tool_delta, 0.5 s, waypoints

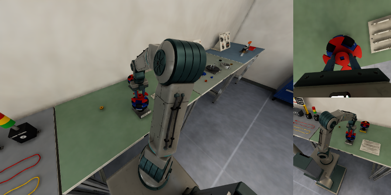R -48 471 524, 0 100 1, 90 0 43, 43. Base. Camera 634, 0 69 73, 100 0 0

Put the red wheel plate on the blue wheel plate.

R499500526500500500489 B500500500
